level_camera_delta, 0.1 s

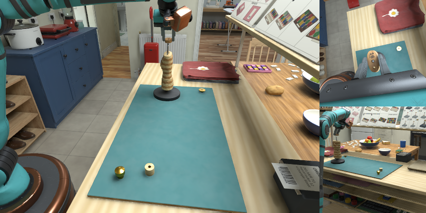R 38 174 861, 6 85 52, 99 0 -11, 30. Camera 461, 0 52 86, 100 0 0

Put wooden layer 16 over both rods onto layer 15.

R500503500500500500489
